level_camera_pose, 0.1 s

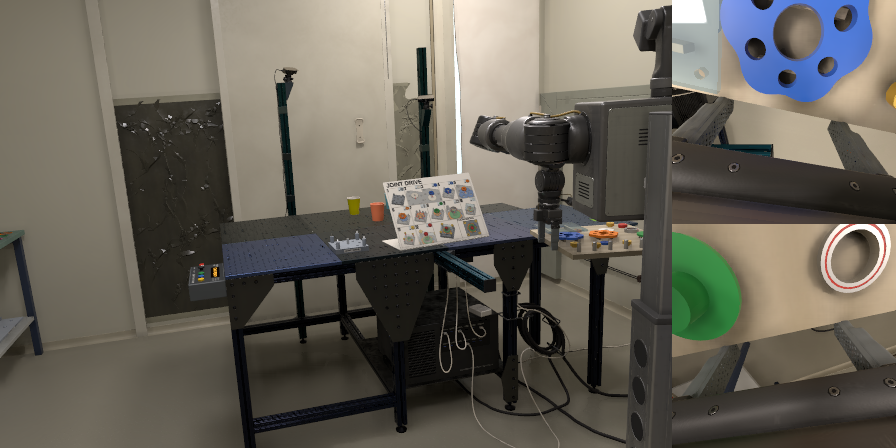R 1045 477 1751, 2 100 0, 0 0 100, 101. L 675 477 1752, -2 100 0, 0 0 -100, 102. Base. Camera 574, -1 20 98, 100 7 0
R761619688502600500500500600101 L669619688498600500500500400102 B500500500

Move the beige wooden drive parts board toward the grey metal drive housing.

R756618688497600500500500600101 L674618688503600501501501400102 B453500500
